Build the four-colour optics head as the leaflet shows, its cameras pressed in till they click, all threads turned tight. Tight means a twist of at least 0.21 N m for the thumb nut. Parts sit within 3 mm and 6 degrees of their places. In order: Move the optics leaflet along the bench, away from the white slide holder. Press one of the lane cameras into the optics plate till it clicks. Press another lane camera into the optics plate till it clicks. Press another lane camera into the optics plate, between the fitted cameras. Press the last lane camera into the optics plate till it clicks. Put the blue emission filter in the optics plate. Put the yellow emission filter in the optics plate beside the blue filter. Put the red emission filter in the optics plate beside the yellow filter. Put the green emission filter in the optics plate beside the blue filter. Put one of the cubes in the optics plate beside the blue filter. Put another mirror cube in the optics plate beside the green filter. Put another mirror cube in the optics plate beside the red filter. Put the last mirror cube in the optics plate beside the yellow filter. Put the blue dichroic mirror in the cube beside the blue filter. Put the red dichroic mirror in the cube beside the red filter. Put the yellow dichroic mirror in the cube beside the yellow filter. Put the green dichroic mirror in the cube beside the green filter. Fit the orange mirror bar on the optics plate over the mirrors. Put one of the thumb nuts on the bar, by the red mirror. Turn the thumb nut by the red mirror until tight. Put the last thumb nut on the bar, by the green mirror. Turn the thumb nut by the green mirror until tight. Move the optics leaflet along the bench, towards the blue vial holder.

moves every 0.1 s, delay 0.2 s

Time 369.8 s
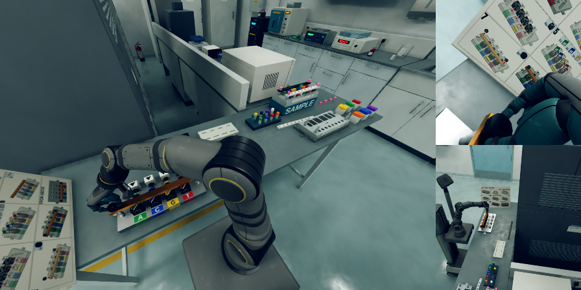C546 R415621294498600501410499456014t513520605i513558605m506537561e509550284

R501499501499511500500t501512497i501487497m500500497
R501500501499530500500m500500497
R501500501499547500500
R501499501500552500500m500500497
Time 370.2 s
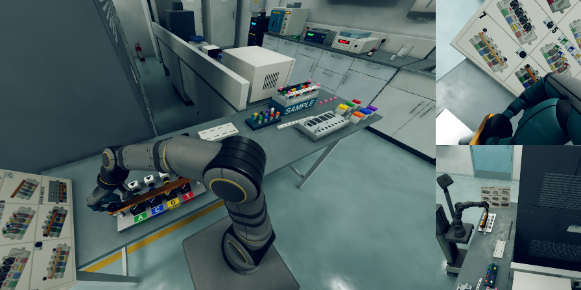C546 R415621294499600500406499466014t513521604i512557605m506537558e510550283

R501499500499550501500t502515496i503483495
R501499500499547501500t502518495i503480493m500500498
R501500500499547501500t503521494i504477492m500500498
R500499500500548501500t503523492i504475490m500500498
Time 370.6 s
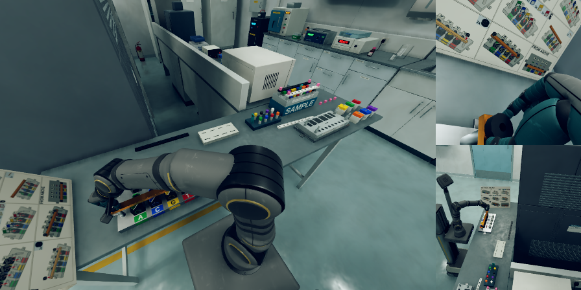C546 R415621294499600500404500529013t512522604i512558605m506537555e515549277

R500499501500551501500t503525491i505473489m500501498
R500499501500558501500
R500499501500565501500
R500499501501571500500
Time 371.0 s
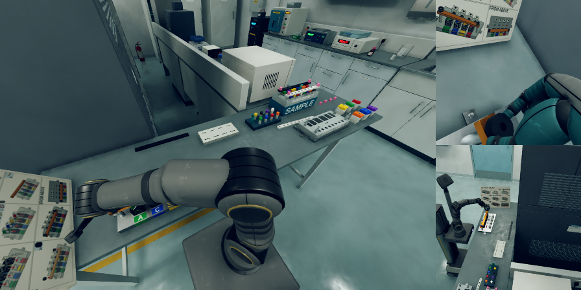C546 R415621294499600499430500572012t512522604i512557605m506538553e511549277

R500499501501573500500t502518494i503480493
R501499501500573500500t501505499i501494499
R501499500500562500500t501500500i500501500e448530507
R501499500500522499500t501499500i500502500
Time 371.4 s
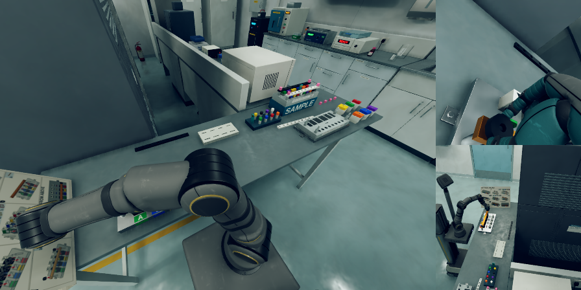C546 R415621294498600500504500600014t511521604i512557605m506538553e493556281

R501499500501479499500t501499500i500502500
R502499501501446499500t501498500i500501500
R502499501502432500500t500494500i500505500m500499502
R502500500501428500500t500494500m500499505
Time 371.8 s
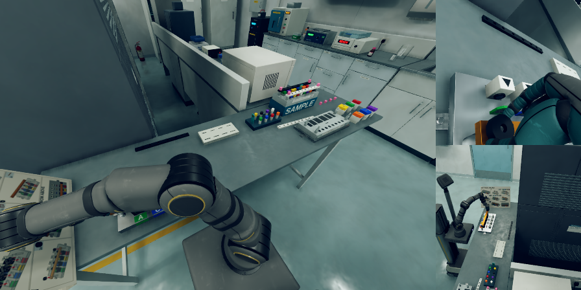C546 R415621294498600500494500600017t512519604i512560606m506538553e493556281

R502500500501429500500m500498506
R502499500501436500500i501501500m500499506
R501499501501443500500m500500505
R500498502501448501500t501500500
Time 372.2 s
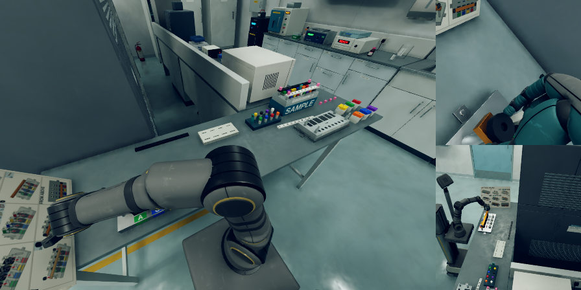C546 R415621294499600500425500567024t512514604i512565606m506536559e510549278

R500498503501451501500
R500498503501454501500
R499498503500454501500t500503500i500497500
R498498502500449501500t500505500i500494500
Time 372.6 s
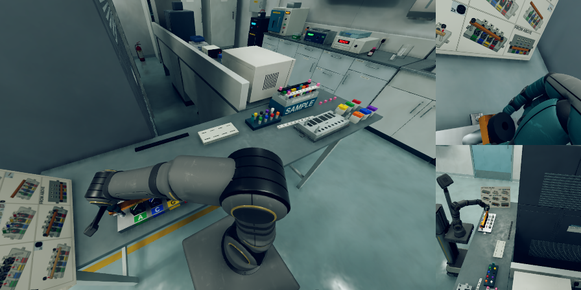C546 R416621294500600501403500523024t513514604i513565606m506537562e515548276

R498498502500444501500t500505500
R499498501499453502500t500505500i500494500
Rt500504500
R500499501499502501500t500504500i500499500
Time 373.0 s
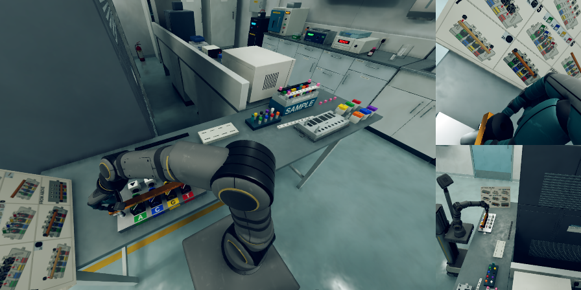C546 R415621294499600501406500466017t513518605i513560606m506537562e511550283

R501500500499530500500t500506499i501491498
R501500500499547499500t501516495i502481494m500500498
R501499500499551500500t502525491i504473489m500500497
R501499501499549501500t503524491i504473489
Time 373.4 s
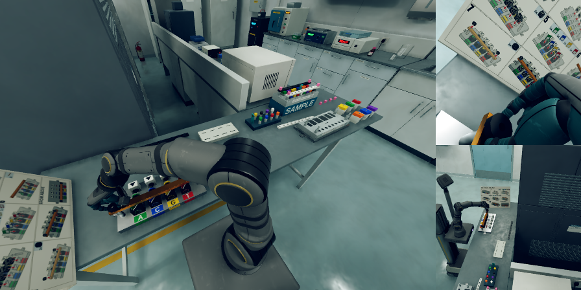C546 R415621294499600501401499483013t512521604i513557605m506537561e512549280

R501498501500547501500t504524491i505472489m500500497
R501498500500548501500m500500497
R500498500500549501500i503473489
R500498501500553501500m500500497
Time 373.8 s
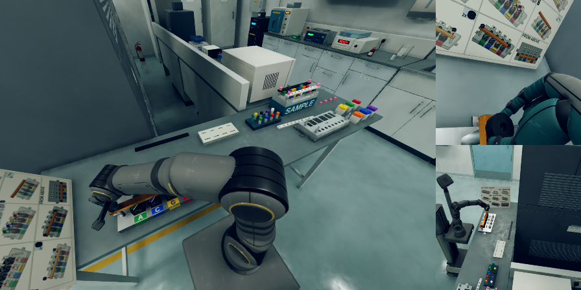C546 R416621294500600500407500537011t511523604i513557605m506537558e515549276

R500498502500560501500
R500498502501567501500
R500498501501571501500i505472489m500500498
R500498501501573501500t502515496i503482495m500500499
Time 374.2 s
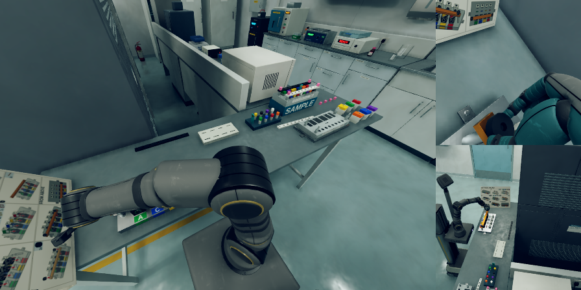C546 R415621294499600499458501591011t513523604i512557605m506537555e507550279

R501498501500573501500t500503499i500497499m500500501
R501498500500556500500t501500500i499501500m500500501
R501498500501514500500t501499500i499502500
R501499500501471499500t501499500i500502500
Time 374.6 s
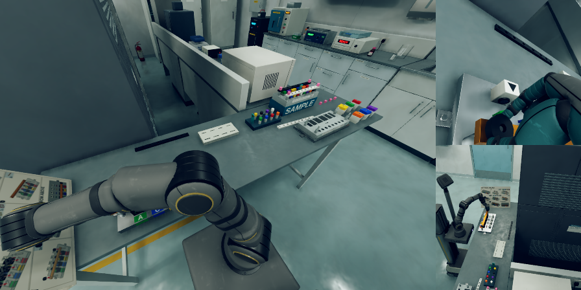C546 R415621294498600500530501596014t512521604i512559606m506537555e489559282

R502499501501442500500t500498500i500502500
R502499501502431500500t500493500i500506500m500500502
R502499501502428500500t500492500i501506499m500500505
R502500500502430500500i501503500
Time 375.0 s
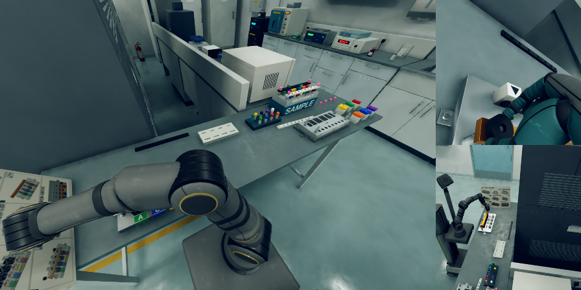C546 R415621294498600500470500596020t512517604i512563606m506537556e499553281

R501499500501436500500t500498500m499500505
R501499501501443500500
R500498502501449501500
R500498503501452501500m500500501
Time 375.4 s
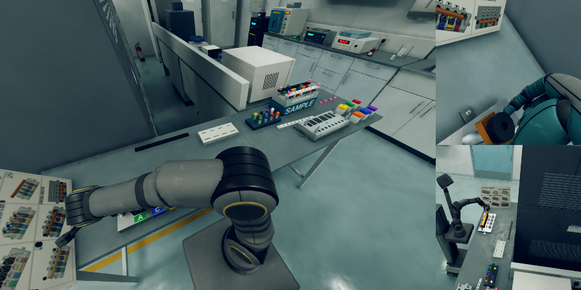C546 R416621294500600500418500558025t513513604i513565606m505537561e513549277

R499498503500454501500m500500501
R499498503500453501500t500504500i500495499
R498498502500448501500t500505500i500494499
R499498502500445501500i500494500
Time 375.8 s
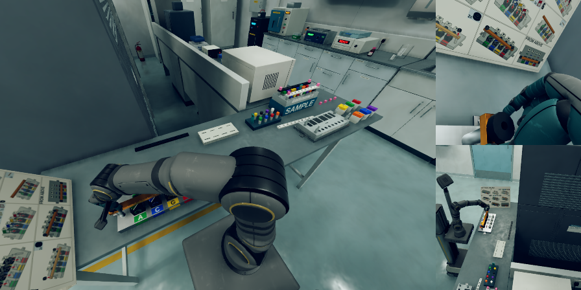C546 R416621294500600501400500500022t513515604i513563605m505536562e514549278

R499498501499457502500t500504500i500499500
R499498501499475502500t500504500i500502500
R500499501499490501500
Rt500504500
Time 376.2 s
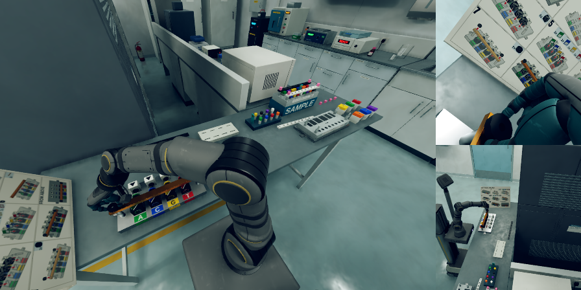C546 R415620294498600501410498457016t513519604i513561605m505536562e510550284

Rt500502500i500497500
Rt501510498i501488498m500500498
Rt501519494i502479494m500500497
Rt502525491i503476491
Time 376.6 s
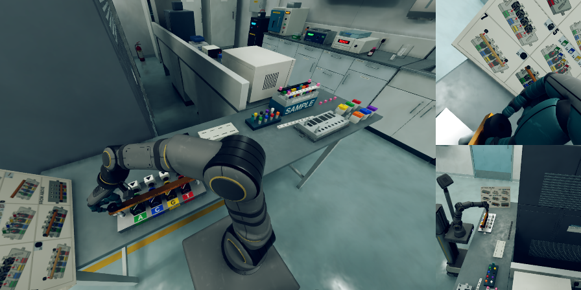C546 R415620294498600501410499456013t513521604i513558605m505536561e509550285

R500500500i503478492m500500497
Rt503526490i504477491m500500497
hold
Rm500500497
hold
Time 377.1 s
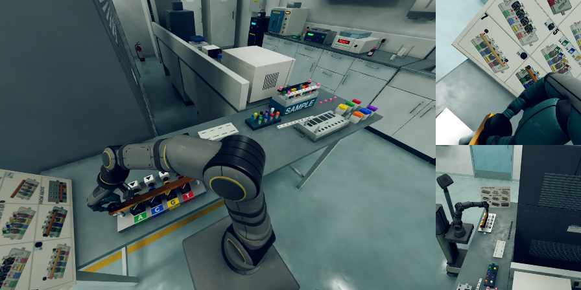C546 R415621294498600501410499456011t513523604i513557604m505537556e509550285

hold
R500500500500520500500m500500498
R500501500499540499500
R500500500499552500500
R500500500499552501500m500501499
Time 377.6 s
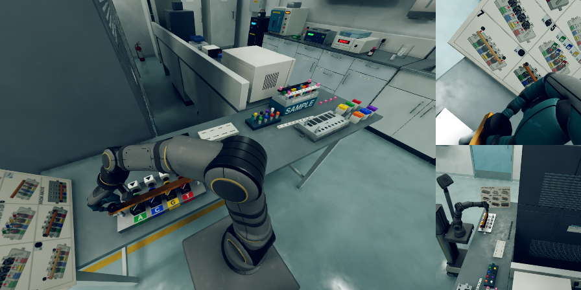C546 R415621294499600501404499472011t512523604i514557604m505537554e511550282

R500500500499548501500
R500500500499547501500
R500500500500548501500
R499500500500549501500
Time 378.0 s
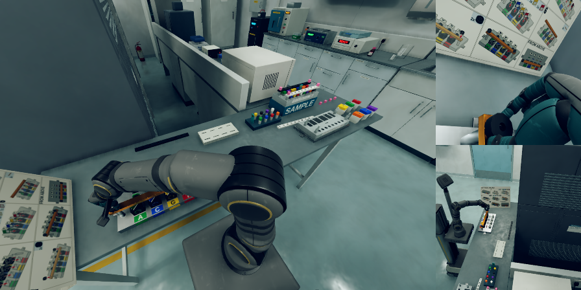C546 R415621294500600500404500529011t511523604i514557604m505537553e515549277

R499500501500555501500
R499500501500562501500
R499499501501569501500
R500499501501572501500t506523492i503477492
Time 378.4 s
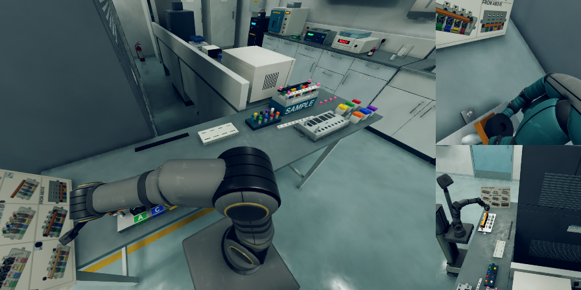C546 R415621294500600499437501578011t511523604i514557604m505538553e509550278

R500500501501573501500t503512497i501489497
R500500501500573501500t501500500i499500500
R500500501500544500500t500499500i499501500
R500500501501500499500t501499500i500502500
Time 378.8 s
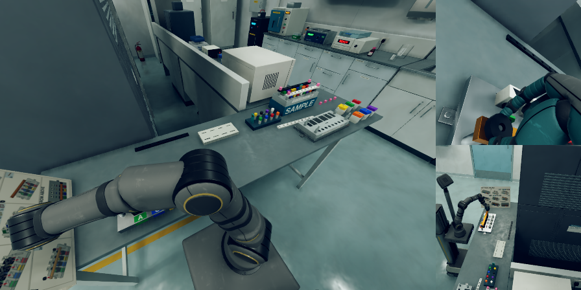C546 R415621294498600500514501599012t510522604i514558605m505538553e491557281

R501500501501459499500t501498500i500502500
R502499501501437500500t501497500i500503500
R502499501501430500500t501492500i499506500m500499504
R502499500502428500500t502492500i499504500m500499506
